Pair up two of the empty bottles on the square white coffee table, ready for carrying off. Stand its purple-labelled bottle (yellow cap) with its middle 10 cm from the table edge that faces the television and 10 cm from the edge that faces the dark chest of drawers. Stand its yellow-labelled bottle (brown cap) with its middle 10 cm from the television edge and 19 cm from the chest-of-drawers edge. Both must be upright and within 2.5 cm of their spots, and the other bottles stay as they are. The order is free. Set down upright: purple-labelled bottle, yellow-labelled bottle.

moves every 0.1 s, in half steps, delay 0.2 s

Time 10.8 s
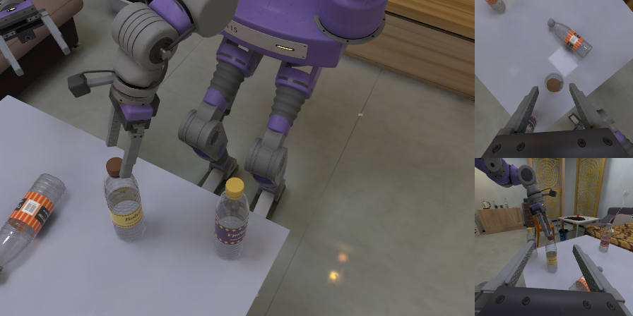C552 R420649416557507418418513444080e439568483 L459665371474596487455500589064e541554440

L496516498
hold
L500500500
hold
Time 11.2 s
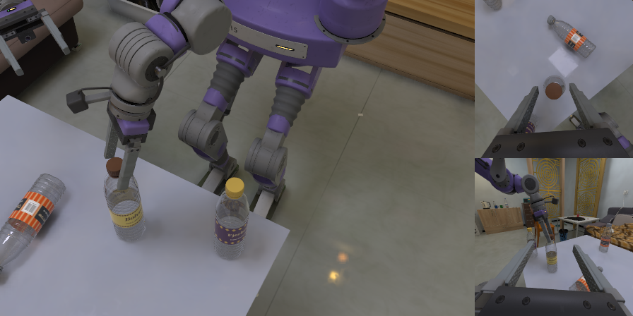C552 R420649416557507418418513444080e439568483 L457671370474596487455500589064e538558437

L500500500500500500465
hold
hold
hold
hold
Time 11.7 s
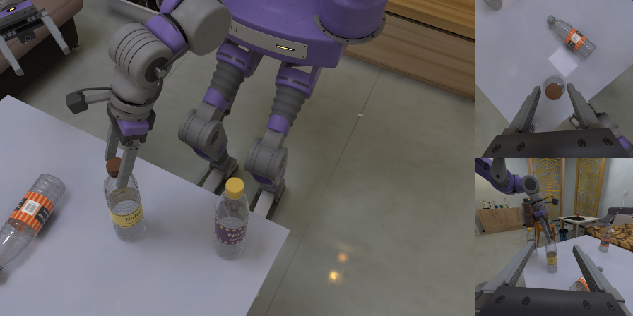C552 R420649416557507418418513444080e439568483 L457671370474596487455500589048e538558437

hold
hold
L500492500500500500497
L502480500
L512468500
